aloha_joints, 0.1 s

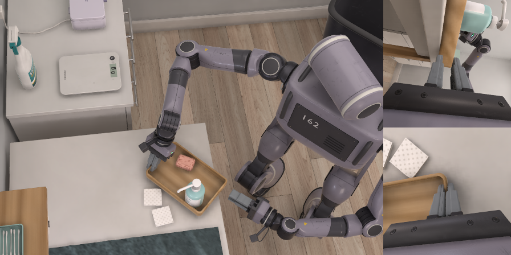R joints 52 70 -51 103 -114 73 31, 500 -411 28, 43 -1 -90, -2 -100 0, 5. L joints 29 11 -51 85 -69 37 9, 416 -127 18, 7 -100 0, -1 0 100, 19. Torso joints 227. Camera 1089 77 1706, -41 -25 -88, -59 80 6
[0.504, 0.186, -0.894, 1.490, -1.203, 0.651, 0.162, 0.20, 0.909, 1.225, -0.898, 1.795, -1.989, 1.273, 0.536, 0.06, 0.227]

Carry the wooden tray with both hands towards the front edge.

[0.504, 0.186, -0.894, 1.491, -1.204, 0.651, 0.163, 0.63, 0.908, 1.225, -0.899, 1.795, -1.988, 1.273, 0.534, 0.00, 0.227]
